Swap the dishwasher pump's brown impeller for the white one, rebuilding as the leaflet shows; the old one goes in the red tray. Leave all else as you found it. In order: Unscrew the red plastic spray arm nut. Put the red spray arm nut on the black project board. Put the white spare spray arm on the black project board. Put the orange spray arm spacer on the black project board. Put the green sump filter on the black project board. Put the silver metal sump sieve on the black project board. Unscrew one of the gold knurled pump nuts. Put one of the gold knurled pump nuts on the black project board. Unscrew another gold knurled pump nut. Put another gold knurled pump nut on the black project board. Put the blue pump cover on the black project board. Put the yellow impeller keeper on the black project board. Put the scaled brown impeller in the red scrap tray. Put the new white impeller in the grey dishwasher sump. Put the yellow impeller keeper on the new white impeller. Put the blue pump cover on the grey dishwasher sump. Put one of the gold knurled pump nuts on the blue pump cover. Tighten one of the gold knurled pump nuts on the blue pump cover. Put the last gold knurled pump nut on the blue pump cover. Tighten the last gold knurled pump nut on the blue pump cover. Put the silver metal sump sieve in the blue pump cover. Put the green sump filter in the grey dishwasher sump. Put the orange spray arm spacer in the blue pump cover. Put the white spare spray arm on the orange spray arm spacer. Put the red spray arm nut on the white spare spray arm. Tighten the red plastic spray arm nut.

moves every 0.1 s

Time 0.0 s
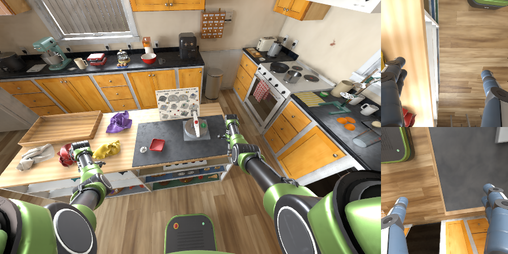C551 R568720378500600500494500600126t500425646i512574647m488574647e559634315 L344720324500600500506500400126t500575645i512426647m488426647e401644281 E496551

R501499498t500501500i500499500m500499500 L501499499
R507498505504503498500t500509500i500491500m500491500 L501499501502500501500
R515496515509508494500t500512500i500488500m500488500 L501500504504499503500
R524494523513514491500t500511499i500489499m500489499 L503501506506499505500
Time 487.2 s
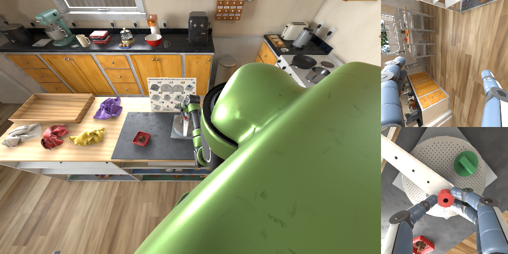C556 R490700405500600498561499421021t500481645i512519646m488519646e516659308 L362669206418557509557582494126t500575645i512426647m488426647e475660193 E446556

hold
hold
R499498499501503500500
hold
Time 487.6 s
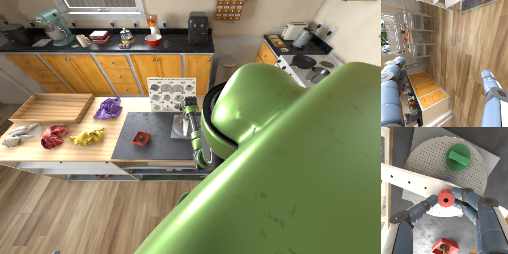C556 R489700405500600500540500409021t500481645i512519646m488519647e515660307 L362669206418557509557582494126t500575645i512426647m488426647e474660193 E446556

hold
hold
R500499499500498500500t500504499i500496499m500496499
R500499499500494500500t500500499i500499500m500499500
R500499499500481500500t500498500i500501500m500501500
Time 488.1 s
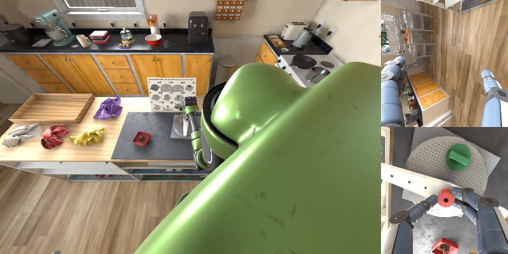C556 R489700405500600500542500409022t500480645i512520647m488520647e515660306 L362669206418557509557582494126t500575645i512426647m488426647e474661193 E446556

R499499499500466500500t500497500i500503500m500503500
R499499499500449500500t500496501i500504500m500504500
R500499499500437500500t500497500
R500499499500430501500t500498500m500503500
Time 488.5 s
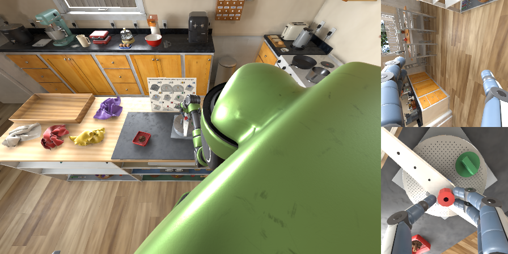C556 R489700405501600499573499432028t500477645i512523647m488523647e517659311 L362669206418557509557582494126t500575645i512426647m488426647e475661193 E446556

R500499499500427501500t500498500
R500498499500426501500
R500498498500430501500
R500498498499449502500
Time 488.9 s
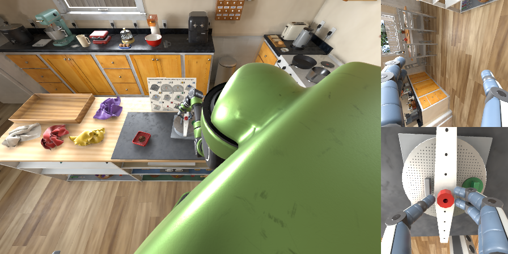C556 R489700405501600501599499516032t500475645i512524647m488525647e516654322 L362669206418557509557582494126t500575645i512426647m488426647e474660193 E446556

R500498498499471501500
hold
hold
hold
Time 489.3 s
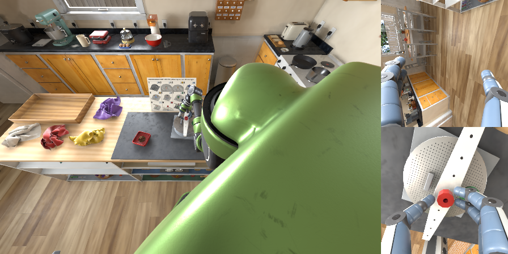C556 R489700405500600500591500541032t500475645i512524647m488525647e516652326 L362669206418557509557582494126t500575645i512426647m488426647e475660193 E446556

hold
R500499499500502500500t500504501i500494500m500494500
R500499499500503500500
R500499498500504500500t500505500i500494500m500494500
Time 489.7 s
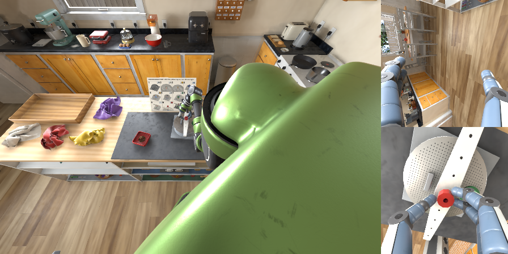C556 R489700405500600500592500539025t500478646i512520647m488521647e516652326 L362669206418557509557582494126t500575645i512426647m488426647e475660193 E446556

R501499498500505500500t500502499i500499499m500499499
R501499498500506500500t500504499i500497499m500497499
R500499499500509500500t500507497i500494498m500494498
R500499499500518500500t500510497i500493498m500492498
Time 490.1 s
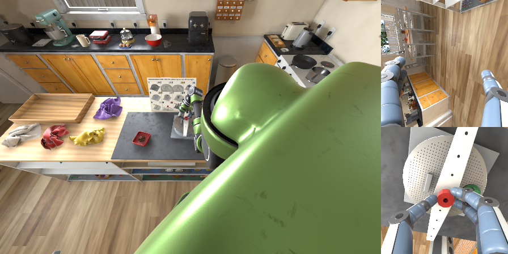C556 R489700405500600500595500531022t500480645i512519646m488520647e516653325 L362669206418557509557582494126t500575645i512426647m488426647e475660193 E446556

R500499499500528500500t500509497
R501499499501545500500t500509497i500492498
R501499499501558500500
R501499499501568500500
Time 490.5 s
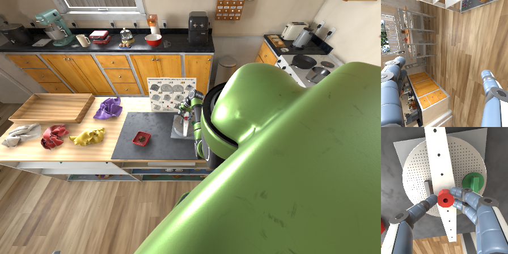C556 R489700405501600500600499490021t500480645i512518646m488519647e517656318 L362669206418557509557582494126t500575645i512426647m488426647e475660193 E446556

R501499499501572500500i500493498
R501499499501574500500
R500499500501570501500
R500498500502550501500
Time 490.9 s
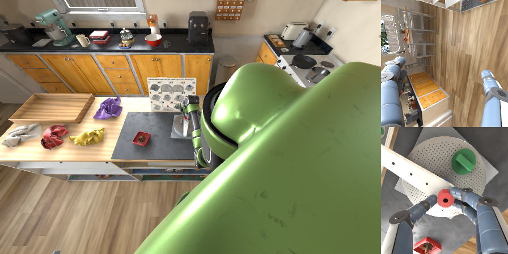C556 R490700405500600498554499416021t500480645i512518647m488519647e516659308 L362669206418557509557582494126t500575645i512426647m488426647e475660193 E446556

R499498500502528501500
hold
hold
hold
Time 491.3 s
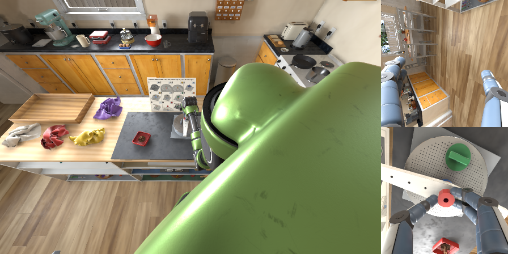C556 R489700405499600500540500408021t500481645i512519647m488519647e515660306 L362669206418557509557582494126t500575645i512426647m488426647e474660193 E446556

hold
R500499499
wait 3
R499499499500498500500t500505498i500495498m500495498
R499499499500493500500t500501500i500499500m500499500
R499499499500480499500t500499500i500501500m500501500
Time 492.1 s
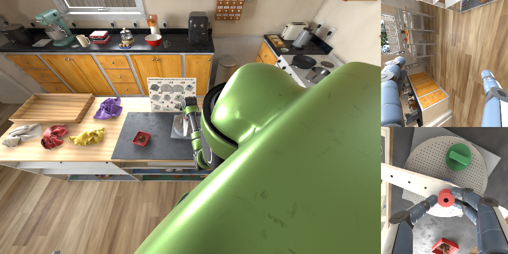C556 R489700405499600500541500409021t500481645i512519647m488520647e516660306 L362669206418557509557582494126t500575645i512426647m488426647e474661193 E446556

R499499499500466499500t500497500i500502500m500503500
R499499498500449500500t500496500i500503500m500504500
R500499499500437500500i500503500m500504500
R500499499500430501500
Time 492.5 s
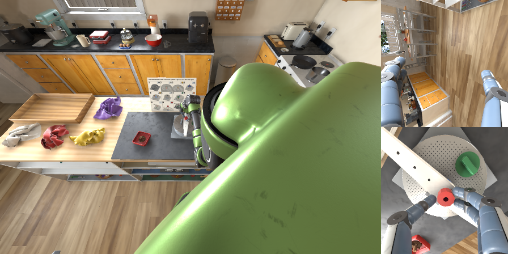C556 R489700405501600499579499439029t500477645i512523647m488524647e517659311 L362669206418557509557582494126t500575645i512426647m488426647e475661193 E446556

R500498499500427501500t500498500
R500498499500426502500
R500498498500430501500
R500498498499449501500
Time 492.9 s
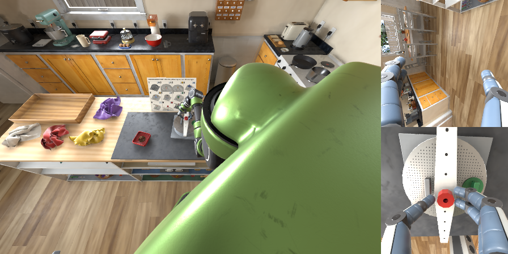C556 R489700405501600501599499516032t500475645i512524647m488525647e516654322 L362669206418557509557582494126t500575645i512426647m488426647e474660193 E446556

R500498498499472501500
hold
hold
hold
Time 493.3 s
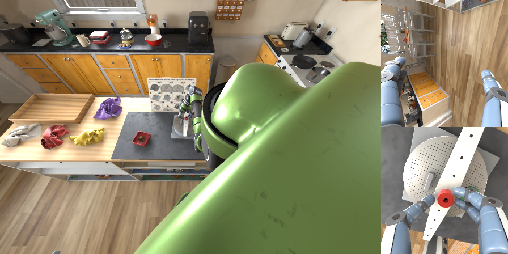C556 R489700405500600500592500540032t500475645i512524647m488525647e516652326 L362669206418557509557582494126t500575645i512426647m488426647e475660192 E446556

hold
hold
Rt500503501i500495500m500495500
R500499499500502500500t500504500i500494499
R500499499500503500500t500505500i500494500m500494500
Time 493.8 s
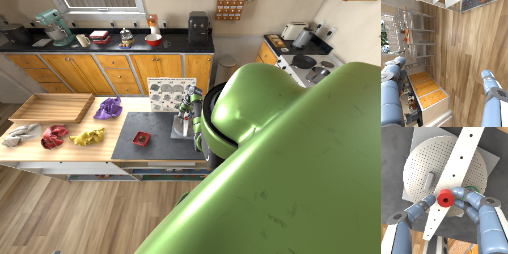C556 R489700405500600500592500540027t500477646i512521647m488522647e516652326 L362669206418557509557582494126t500575645i512426647m488426647e475660193 E446556

R500499498500505500500t500505500i500495500m500494500
R500499498500507500500t500502499i500499499m500498499
R500499498500510500500t500504498i500496498m500496498
R500499499500518500500t500508497i500493497m500493497
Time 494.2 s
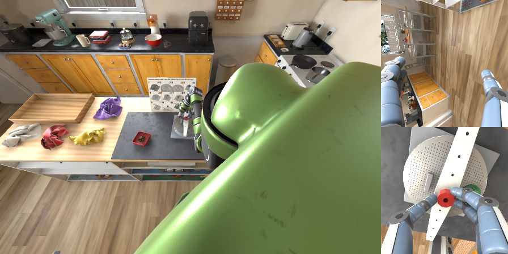C556 R489700405500600500594500533023t500480645i512519646m488520647e516653325 L362669206418557509557582494126t500575645i512426647m488426647e474660193 E446556

R500499499500528500500t500508497m500492497
R500499499500544500500t500508497i500493498
R501498499501558500500m500491497
R501498499501568500500
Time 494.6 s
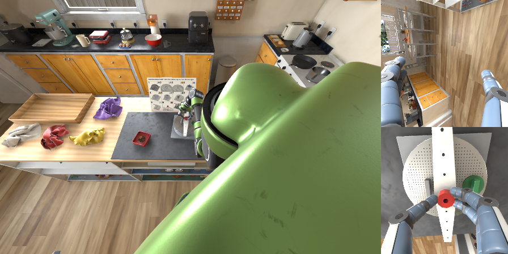C556 R489700405500600499600500491020t500481644i512517646m488519646e517656318 L362669206418557509557582494126t500575645i512426647m488426647e474660192 E446556

R500498499501572500500
R500498499501574500500m500492498
R500498499501570500500
R499498500502551501500
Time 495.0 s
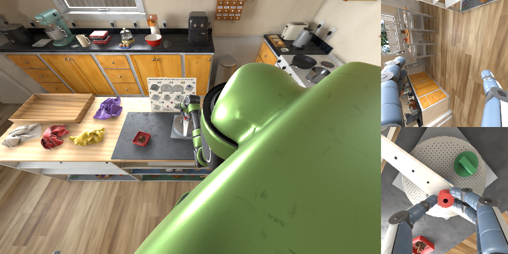C556 R489700405501600498569498428020t500481644i512517646m488519646e516659308 L362669206418557509557582494126t500575645i512426647m488426647e474660193 E446556

hold
R499498499502511500500
hold
hold
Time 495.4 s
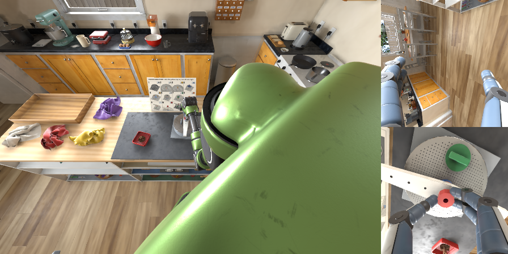C556 R489700405500600500541500409020t500481644i512518646m488520647e515660306 L362669206418557509557582494126t500575645i512426647m488426647e474660193 E446556

hold
R500499499
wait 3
R499499499500498500500t500504499i500496499m500495498
R499498499500494500500t500501500i500499500m500499500
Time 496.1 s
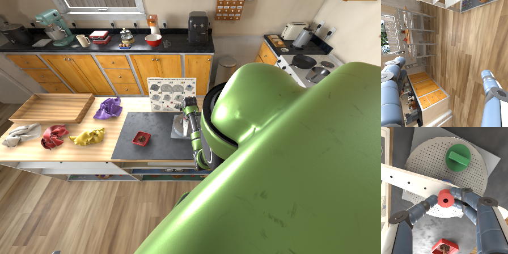C556 R489700405500600500541500409021t500480644i512518646m488520647e515660306 L362669206418557509557582494126t500575645i512426647m488426647e474661193 E446556

R498498499500481500500t500499500i500501500m500501500
R498498499500466500500t500498500i500502500m500502500
R499499499500449500500t500496500i500503500m500504500
R500499499500437500500t500497500
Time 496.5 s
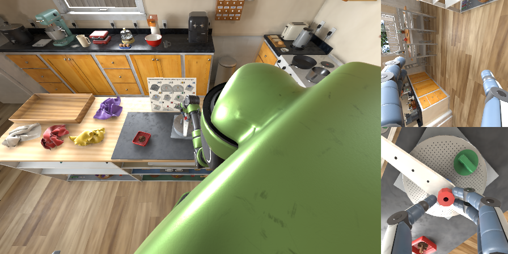C556 R489700405501600500573499432028t500477645i512522647m488523647e516659309 L362669206418557509557582494126t500575645i512426647m488426647e474661193 E446556

R500499499500430501500t500499500i500501499
R500498499500427501500i500502500
R500498499500426501500t500499500i500502500
R500498498500430501500i500502500
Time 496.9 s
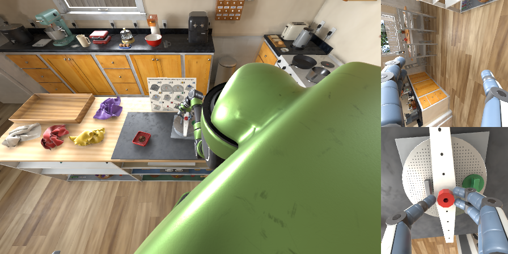C556 R489700405501600501600499507030t500476645i512523647m488524647e516656319 L362669206418557509557582494126t500575645i512426647m488426647e474660193 E446556

R500498498499449501500t500498501
hold
R500498498499489501500
hold
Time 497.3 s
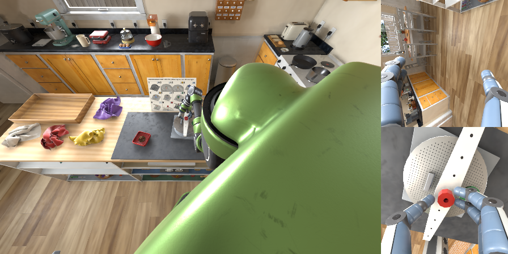C556 R489700404500600500592500540032t500475646i512524646m488524647e516652326 L362669206418557509557582494126t500575645i512426647m488426647e475660192 E446556

hold
hold
R501499499500501500500t500505500i500495500m500494500
R500500499500503500500
R500499499500504500500t500506500m500494500
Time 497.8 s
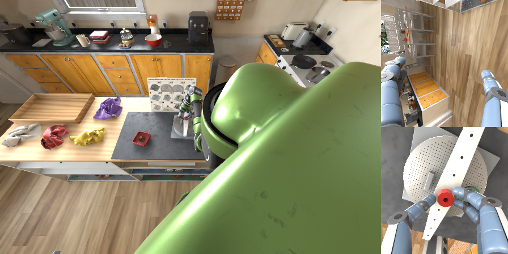C556 R489700405500600500592500540026t500478646i512521646m488521647e516652326 L362669206418557509557582494126t500575645i512426647m488426647e475660193 E446556

R500499499500505500500t500505500i500495500m500499500
R500499499500507500500t500502499i500499500m500497499
R500499499500510500500t500504498i500498499m500494498
R500499499500518500500t500506497i500496498m500492497
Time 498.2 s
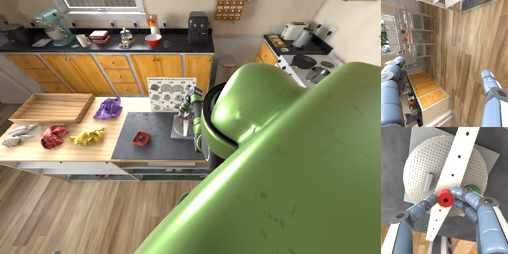C556 R489700405500600500594500533022t500480645i512519646m488521647e516653325 L362669206418557509557582494126t500575645i512426647m488426647e474660193 E446556

R500499499500528500500
R501499499500544500500t500506498m500492498
R501499499500558500500
R501499499501568500500t500507498i500496499m500491498
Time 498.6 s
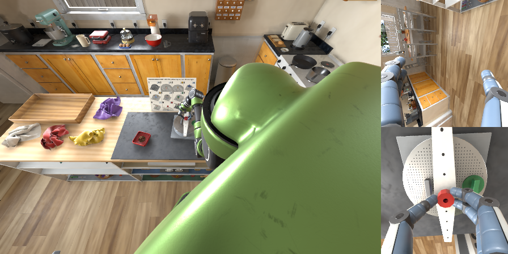C556 R489700405500600499600500491021t500481645i512518646m488520647e517656318 L362669206418557509557582494126t500575645i512426647m488426647e474660192 E446556

R500499499501572500500t500506498i500497499
R500498499501573500500t500507498i500496499
R500498499501570500500t500508497m500491497
R500498500502551500500t500509497i500495499m500490497
